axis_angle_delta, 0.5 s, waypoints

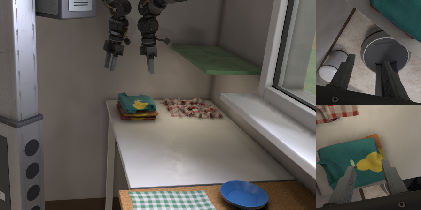R 529 -186 984, 9 -10 -99, -74 -67 0, 44. L 481 20 968, -12 12 -99, -40 -91 -7, 44. Base. Camera -918 -1029 1386, 83 45 -32, 50 -86 8

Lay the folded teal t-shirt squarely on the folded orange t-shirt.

right position: 0.5 0.5 -10.5
left position: 0.1 0.0 -9.1
base: 0.0 0.0 0.0
